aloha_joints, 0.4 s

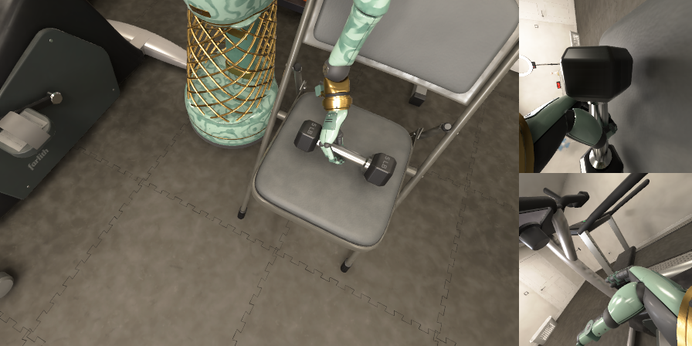R joints 145 59 50 129 32 86 11, 480 -266 819, 99 16 -5, 15 -98 -11, 81, tips 13 -10 103, 18 89 104, 3 90 105. L joints 148 54 -46 123 -25 52 -69, 279 482 479, 6 68 -73, -99 15 6, 0, tips 19 -36 100, 18 -44 102, 4 -50 105. Torso joints 305. Camera 665 430 1074, -38 -16 -91, -45 89 4
[2.587, 0.947, -0.801, 2.152, -0.443, 0.916, -1.197, 0.00, 0.019, -0.036, 0.100, 0.018, -0.044, 0.102, 0.004, -0.050, 0.105, 2.532, 1.024, 0.877, 2.248, 0.555, 1.497, 0.192, 1.00, 0.013, -0.010, 0.103, 0.018, 0.089, 0.104, 0.003, 0.090, 0.105, 0.305]

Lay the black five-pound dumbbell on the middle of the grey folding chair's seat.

[2.545, 1.046, -0.744, 2.107, -0.428, 0.938, -1.277, 0.00, 0.018, -0.061, 0.085, 0.016, -0.028, 0.093, 0.004, -0.038, 0.098, 2.534, 1.026, 0.877, 2.248, 0.556, 1.495, 0.190, 1.00, 0.013, -0.010, 0.103, 0.018, 0.089, 0.104, 0.003, 0.090, 0.105, 0.305]
